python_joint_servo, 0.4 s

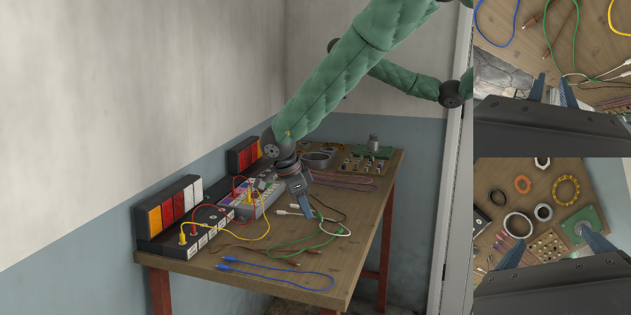R joints 50 5 -36 78 34 -116 39, 888 5 255, 0 0 -100, 0 -100 0, 110. L joints 0 102 -47 95 125 -56 33, 413 779 121, -15 -35 -92, 81 -58 8, 28. Torso joints 900. Camera -275 1626 604, 71 -64 -30, -67 -74 -3
right.servo_j([0.876, 0.096, -0.634, 1.370, 0.596, -2.025, 0.672])
right.gripper.move(0.110)
left.servo_j([0.001, 1.772, -0.822, 1.655, 2.184, -0.982, 0.572])
left.gripper.move(0.028)
torso.move(0.900)

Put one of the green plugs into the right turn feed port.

right.servo_j([0.875, 0.096, -0.634, 1.371, 0.595, -2.025, 0.673])
left.servo_j([0.092, 1.821, -1.070, 1.786, 2.717, -0.706, 0.743])
